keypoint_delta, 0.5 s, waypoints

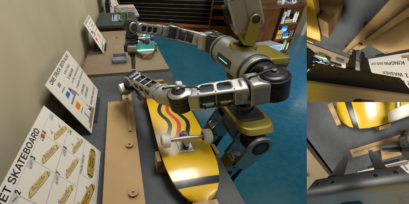R -118 442 1058, 0 100 0, 7 0 -100, 64. L -150 558 933, -26 74 63, -88 9 -47, 12. Base. Camera 645, 0 56 83, 100 1 0

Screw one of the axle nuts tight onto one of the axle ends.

L509463361601529486568515481 B500500500
